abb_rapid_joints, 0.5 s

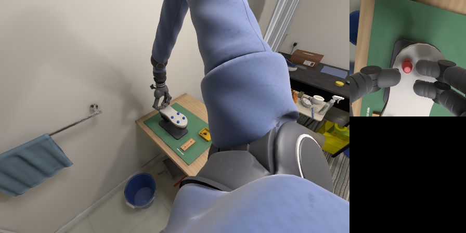R joints -50 147 -11 102 -13 20 -131, 683 -613 173, 0 0 -100, 5 -100 0, 17, tips 0 -20 158, 15 19 160, -15 19 160. Torso joints 828. Base. Head -50 44. Camera 110 -72 848, 46 -55 -70, -76 -65 0
MoveAbsJ [-49.9,146.6,-10.6,102.0,-12.9,20.2,-130.8], vmax, fine, tool0;
g_MoveTo 16.7;
Set_thumb [0.0,-20.4,158.2];
Set_index [15.2,19.0,160.4];
Set_middle [-15.2,18.6,159.8];
Set_torso [828.5];
Set_base [0.0,0.0,0.0];
Set_head [-49.7,43.9];

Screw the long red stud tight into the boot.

MoveAbsJ [-49.7,144.1,-8.0,101.6,-16.7,20.2,-148.8], vmax, fine, tool0;
g_MoveTo 16.5;
Set_thumb [0.0,-20.5,158.2];
Set_index [15.2,19.2,160.9];
Set_middle [-15.2,18.0,159.9];
Set_base [0.1,0.1,0.0];
